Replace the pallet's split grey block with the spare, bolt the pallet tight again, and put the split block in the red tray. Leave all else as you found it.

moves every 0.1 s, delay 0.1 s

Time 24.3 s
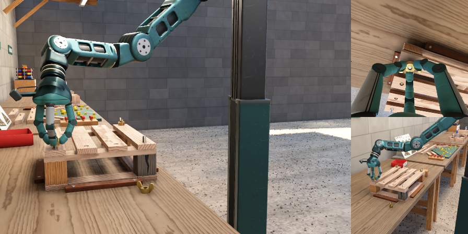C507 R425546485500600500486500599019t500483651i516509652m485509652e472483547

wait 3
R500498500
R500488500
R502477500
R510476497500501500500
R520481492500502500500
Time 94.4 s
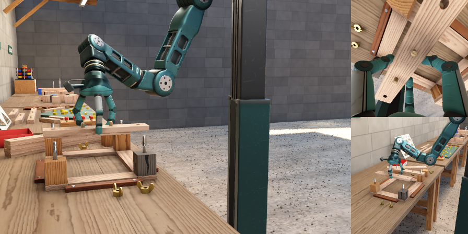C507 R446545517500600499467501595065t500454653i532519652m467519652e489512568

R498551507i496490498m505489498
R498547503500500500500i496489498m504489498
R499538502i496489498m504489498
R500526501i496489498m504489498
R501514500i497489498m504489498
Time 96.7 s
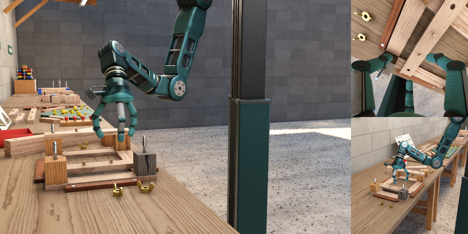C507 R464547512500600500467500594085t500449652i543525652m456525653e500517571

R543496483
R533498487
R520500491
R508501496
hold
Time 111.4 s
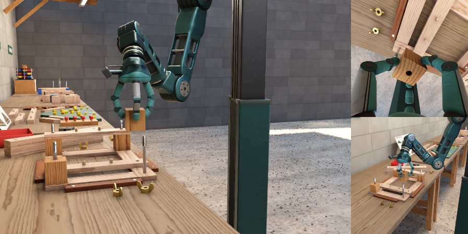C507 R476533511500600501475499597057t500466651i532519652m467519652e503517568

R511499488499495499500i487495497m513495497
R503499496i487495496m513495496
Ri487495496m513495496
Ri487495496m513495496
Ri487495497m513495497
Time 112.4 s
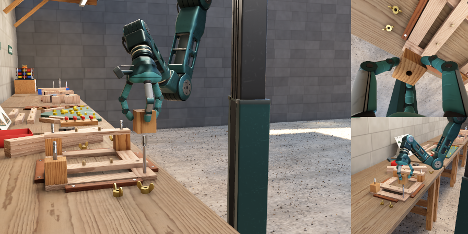C507 R482533504500600500466500594057t500466651i533519652m467519652e504516565

R500503502499500500500i487495497m513495497
R500505501i487496497m513495497
R500506501i487496497m513495497
R500508500i487496496m513495496
R500508500i487496496m513495496
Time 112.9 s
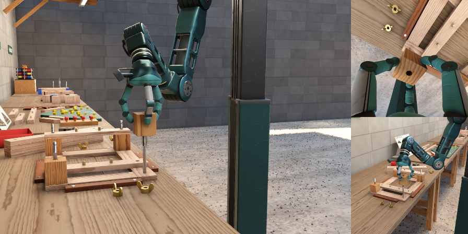C507 R482535505500600499466501594057t500466651i533519652m467519652e505517566

R500505500i487496496m513495496
Ri487496497m513496497
Ri487496497m513496497
Ri487496497m513496497
R500501500i486496497m513496497
R500511500i486496497m514496497
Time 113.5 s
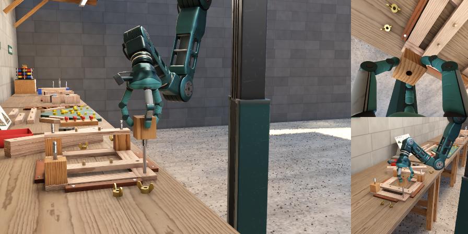C507 R482537505500600499467501594057t500466651i533519652m467519652e505517567

R500522501i486496496m514496496
R500531501i486496496m514496496
R500534500i486496496m514496496
R500536500i486496496m514496496
R500535500i486496496m514496496
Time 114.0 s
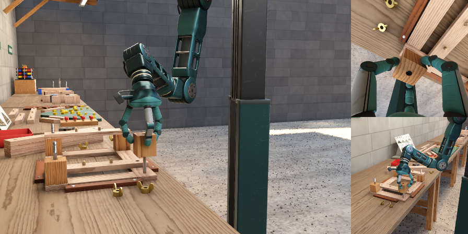C507 R482551505500600500467501594057t500466651i532519652m467519652e508519572

R500529500i486496496m514496496
R500521501i486496496m514496496
R501511501i486496496m514496496
R500503500i486496496m514496496
Ri486496497m514496497
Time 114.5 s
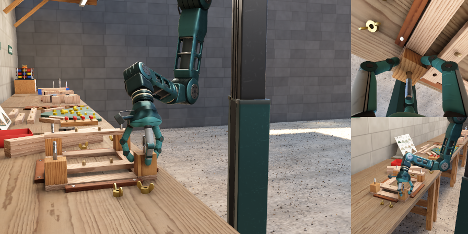C507 R482563505500600499467501594057t500466651i532519652m467519652e511520576

Ri486496497m514496497
R500500500t500503499i490497498m511497498
Rt500501499i496499499m504499499
R500499500t500499500i501500500m499500500
Rt500499500
R500497500t500498500i501501500m499501500
R500484500t500497500i502501500m498501500
R499470500t500493501i505503500m495503500
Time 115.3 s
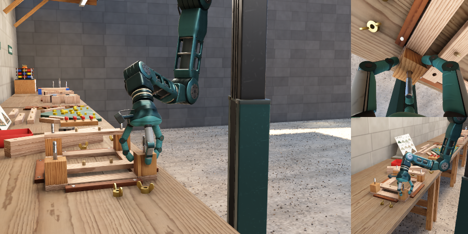C507 R482562505500600499466501594061t500464651i535520652m465520652e511520576

R492471503t500487501i510506500m490506500
R482479507t500487501
R469487512
R459493516t500496500
R454497518t500498500
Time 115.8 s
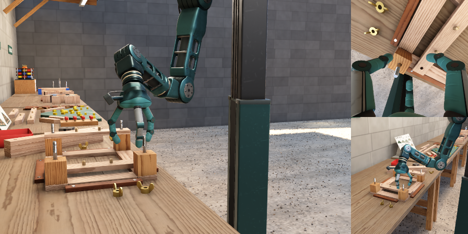C507 R472550509500600499467501594086t500449652i544525652m455526652e506518572

R454500518
R455503518501500501500
R457507517
R468511512
R481513507
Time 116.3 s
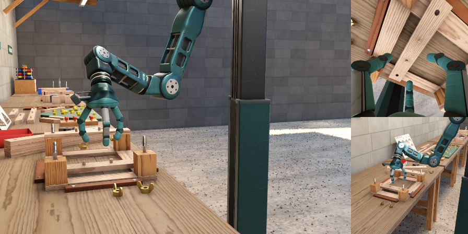C507 R448552518500600500467500594087t500448652i545526652m455526652e494515571

R492509503
R498503501500501500500
hold
hold
hold
R500510500
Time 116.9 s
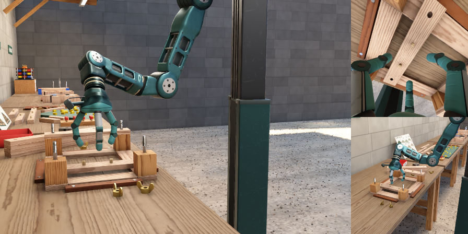C507 R445554519500600500467500594087t500448652i545526652m455526652e492514571

R500520500
R501528500
R501532500500500501500
R500528500
R500520500
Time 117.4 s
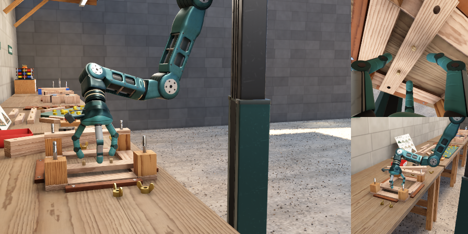C507 R445566519500600500467500594088t500448652i545526652m455526652e494515572

R500510500
R500503500
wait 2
Rt500506500i495497500m505497500
R500500500t500511500i490494500m510494500
Rt500512500i489494500m511494500
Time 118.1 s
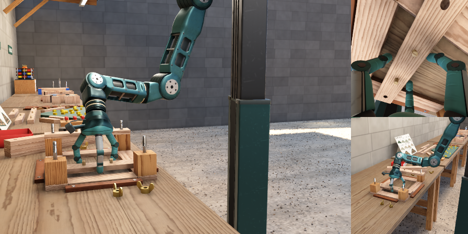C507 R445571519499600500467500594086t500449652i544525652m456526652e494516573

Rt500501500i499499500m501499500
Rt500504499i495497499m504497499
Rt500510498i490494498m510494498
Rt500513497i487492497m513492497
Rt500516497i486492497m514492497
Rt500518497m511493498
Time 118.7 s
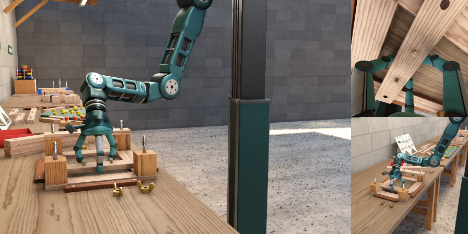C507 R445571519500600500467500594067t500454653i534520652m465520652e494516573

R500500501t500516497i490493497m509494498
R499495502i491493498m508494498
R499487501t500517497i492493498m508493498
R500476500i492492498m507493498
R501466500i493492498m507492498
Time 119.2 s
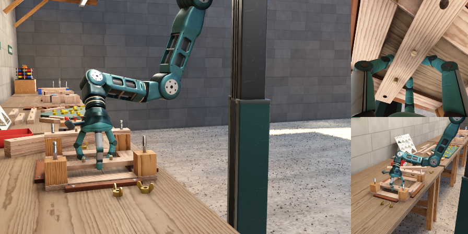C507 R445567519500600500467500594065t500454653i532519652m467519652e494516573

R500460500i493492497m507492497
R500457500i493491497m506491498
R501459496i493491497m506491498
R504463488i494490498m506491498
R509473475i494490498m505490498
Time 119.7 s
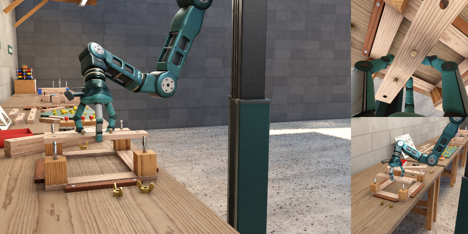C507 R445546518499600500467500594064t500453653i532519652m467519652e491514570

R514487461i495490498m505490498
R515496457i495490498m505490498
R513499463i495489498m504490498
R509500476i496489498m504490498
Ri496489498m504490498
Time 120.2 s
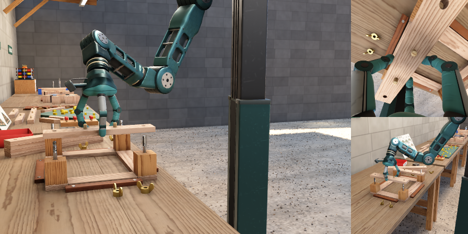C507 R452541499500600501467499594065t500453653i532519652m467519652e489510560

R500499499i496489498m503490498
Ri496489498m503489498
Ri496489498m503489498
Ri496489498m503489498
Ri496489498m503489498
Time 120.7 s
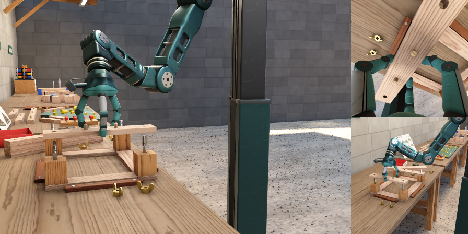C507 R452541498500600500467500594065t500453653i532519652m467519652e489509558

Ri496489498m503489498
Ri496489498m503489498
R500500501i496489498m503489498
R500502500i496489498m503489498
R500504500i496489498m503489498
R501505500i496489497m503489498
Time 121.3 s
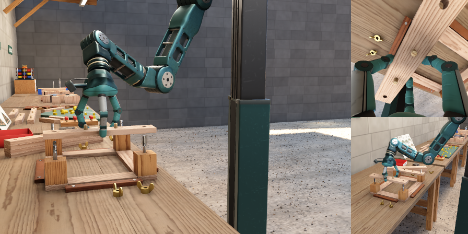C507 R452541498500600500467500594065t500453653i532519652m467519652e489509559

R500508500i496489497m503489498
R500511500i496489498m503489498
R500517501i496489498m503489498
R500523500i497489498m503489498
R500524500i496489498m503489498
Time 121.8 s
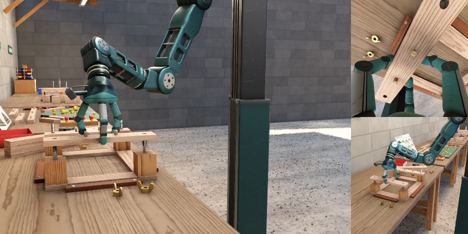C507 R452547498500600500467500594065t500453653i532519652m467519652e491510560

R500520500i496489498m503489498
R501513501i496489498m503489498
Ri496489498m503489498
R500500500i496489498m503489498
Ri496489498m503489498
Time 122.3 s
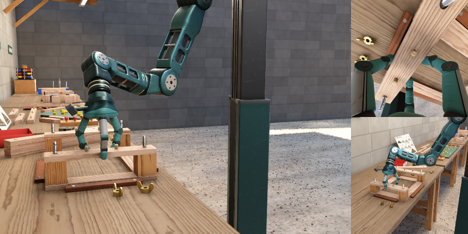C507 R452556498500600500467500594065t500453653i532519652m467519652e492511561

Ri496489498m503489498
Rt500509498i498495499m502495499
Rt500501500i500500501m501500500
Rt500499500i501500500m499500500
Rt500499500i502501500m498501500
R500494500501500500500t500499500m498501500
R500483500t500498500i503502500m497502500
R498473504500501500500t500495500i509505500m490506500
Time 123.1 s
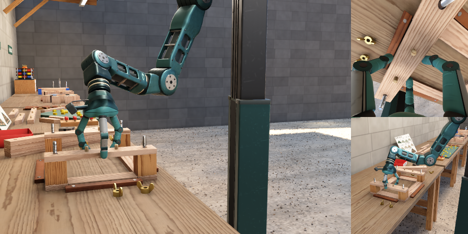C507 R452554498500600501467499594070t500450653i534520652m465520652e492511561

R494469512500504500500m491505501
R486473523500509500500t500499500
R478482535500514500500t500503500
R474492543500518500500
R473497546501519500500i501501501
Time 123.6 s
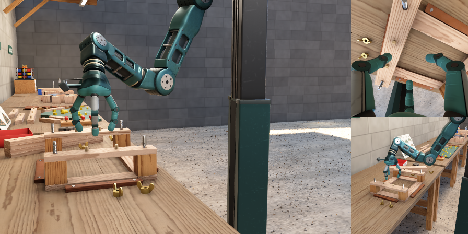C507 R445541510499600500483500598084t500448653i543525652m456525653e489511564

R473499545501518500500
R473500545500518500500
R473501545500518500500
R473500545501518500500
R473500544501519500500
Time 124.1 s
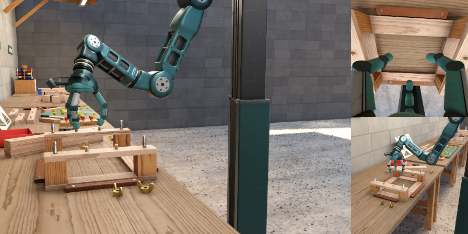C507 R431541534500600500517500599085t500449653i544525653m456525653e488514575

R473500544500519500500
R473500545500518500500
R473500545501518501500
R473500544501518501500
R473500544500518500500
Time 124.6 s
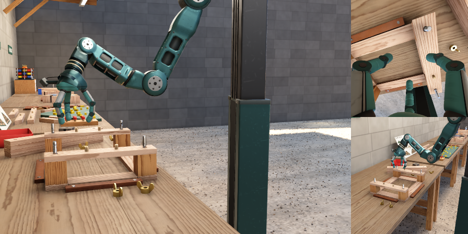C507 R416541558500600500549500587085t500449653i544525653m456525653e484513583

R473499545500518500500
R473500545501518500500
R473500545501519501500
R473500545500519501500
R473499545500518501500
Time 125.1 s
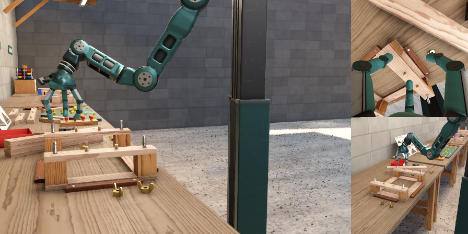C507 R401541582500600500576500565085t500449653i544525653m456525653e476509591

R473499544501518500500
R474501543501518500500
R475503541500517501500
R480508533500513501500
R488515520501508500500
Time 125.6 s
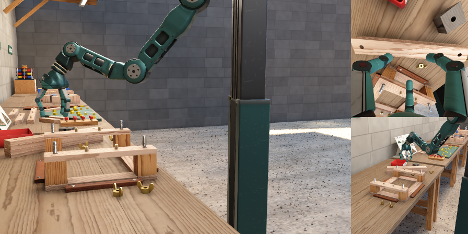C507 R388542605500600499593500537085t500449653i544525653m456525653e467502600

R495515509501504500500
R498508502
hold
R501500499
hold
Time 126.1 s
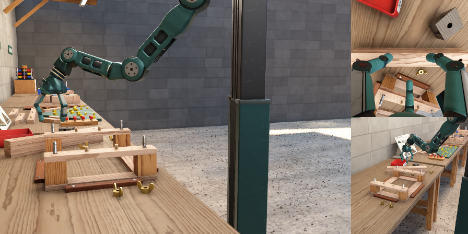C507 R385547609500600500595500532085t500449653i544525653m456525653e465501602

hold
hold
R500509500
R499519500
R499528500500501501500
R500532500
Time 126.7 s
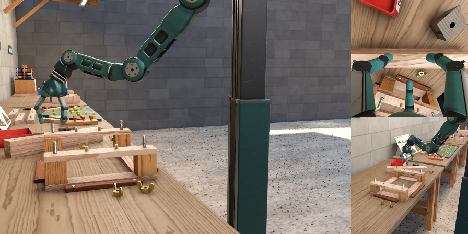C507 R385551609501600500595499532085t500449653i544525653m456525653e466501602

R501529500
R500520500
R500510500
R500503500
hold
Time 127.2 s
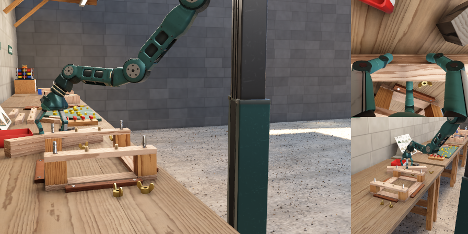C507 R385563609500600500595500531085t500449653i544525653m456525653e467502601

hold
Rt500506500i495497500m505497500
Rt500511500i490494500m510494500
Rt500512500i490494500m510494500
Rt500501499i499499499m502499499
Rt500502498i495497498m507496498
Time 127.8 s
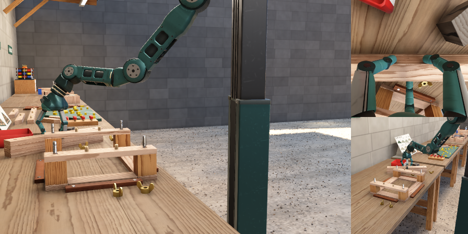C507 R385563609499600500595500531069t500459653i536521653m461522653e467502601

Rt500507498i490494497m514492496
Rt500510498i487493497m516491496
Rt500512498i486492497m519489495
Ri487492497
R499499501
R498496501m519489495
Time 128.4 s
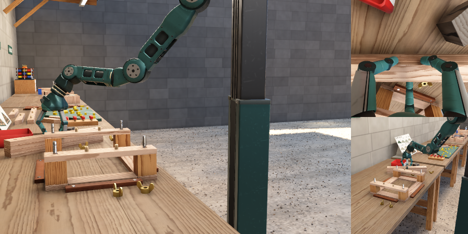C507 R385563609499600500595500532062t500463651i531518652m461523652e467502601

R499491501
R501479497500499500500
R503465491500497500500
R505459480500493500500
R509463468500488499500
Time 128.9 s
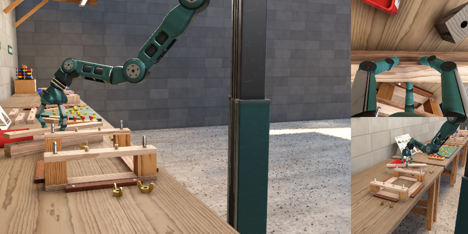C507 R385555608499600500594501533061t500464651i530517651m460523653e467502601

R512472457500485499500
R513481451500483500500
R513489448500482500500
R514494447500481499500
R514497447500481499500
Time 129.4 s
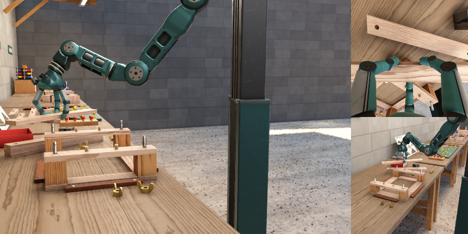C507 R391541585499600501582501558061t500464651i530517651m460523653e469504593

R514499447499481499500
R513499448499481500500
R514499447499481500500
R514500447500482500500
R514500447500482500500
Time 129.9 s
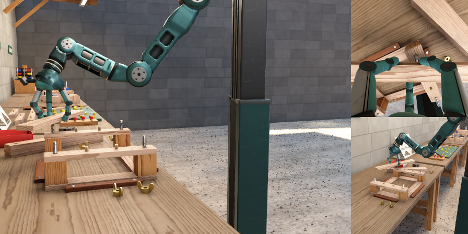C507 R399540557499600500556500583061t500464651i530517651m460523653e470505582

R514499448500481500500
R514499448499481500500
R512499454499484499500
R509500464500487499500
R506499477499492500500
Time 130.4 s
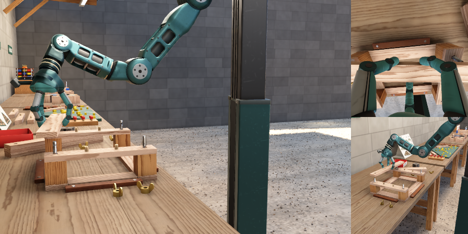C507 R406541529499600500526500597061t500464651i530517651m460523653e470502570

R503499491499497500500
R501499499
R500499501
hold
hold
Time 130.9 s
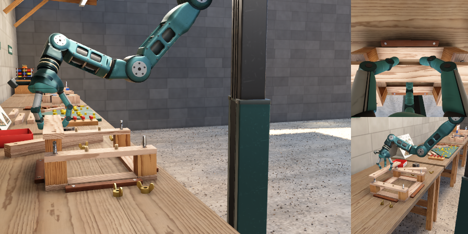C507 R408541523500600500519500598061t500464651i530517651m460523653e469500567

hold
R500501501500499500500
R500503501500499499500
R500505501
R500506500
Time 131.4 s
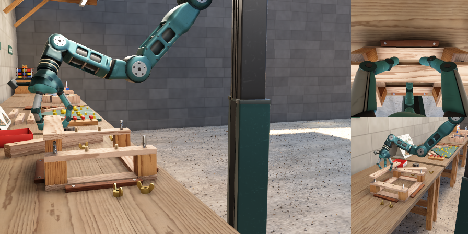C507 R408541524500600500518500598061t500464651i530517651m460523653e469500567

R500512500
R500517500
R500520500
R500519500
R500512500
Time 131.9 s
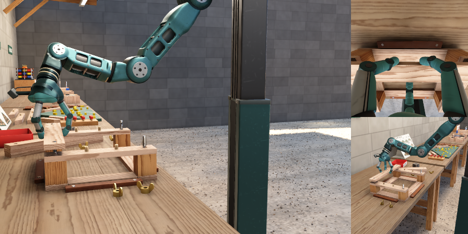C507 R407549524501600500518500598061t500464651i530517651m460523653e470501568

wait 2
Ri491495497
Rt500502499i496498498m514492497
Rt500492501i506504501m504498500
R501498501t500486501i513507501m497502500
R501489501t500486501i514508501m496502500
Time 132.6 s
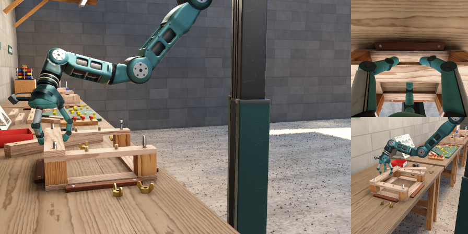C507 R407552524500600500518500598063t500463651i531518651m460523653e470501568

R499480502t500490500i511507500
R497475509500503500500t500497500i504503500
R495475519500507500500
R492482533500512500500
R489490544500516500500
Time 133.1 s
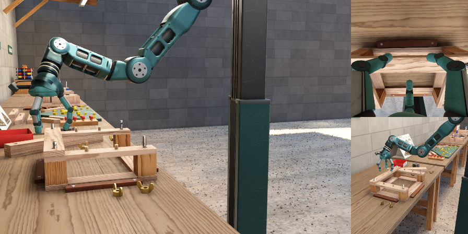C507 R406542528500600500523500597085t500449652i544526652m456525653e469501569

R487496550501518500500i499500500
R486499551501518500500
R487501551500518500500
R487500550500518500500
R487499550501518500500
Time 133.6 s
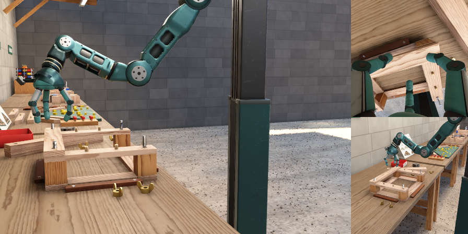C507 R400540553500600500552500585085t500449652i544525652m456525653e470504581

R487500550501518500500
R487500550500518500500
R487500550500517500500
R487500550500517500500
R487500550501518500500
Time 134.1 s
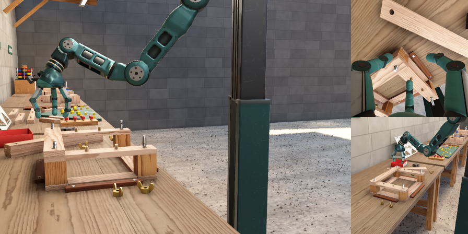C507 R393539580500600499577500564085t500449652i544525652m456525653e468504591

R487500550501518501500
R487502547501517501500
R490511538501514500500
R493520526500509500500
R496525513500505500500
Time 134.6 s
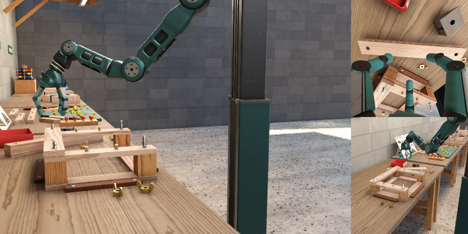C507 R386541605500600500593500537085t500449652i544525652m456525653e465501601

R499523505
R501515500
hold
hold
hold
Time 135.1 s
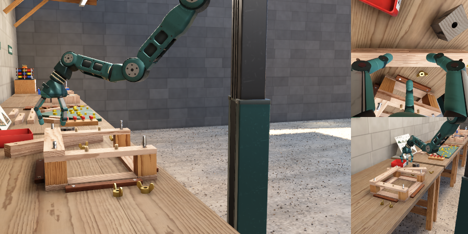C507 R385551609500600500595500533085t500449652i544525652m456525653e466501602

hold
R499509500
R500519500
R501528500500501500500
R500532501
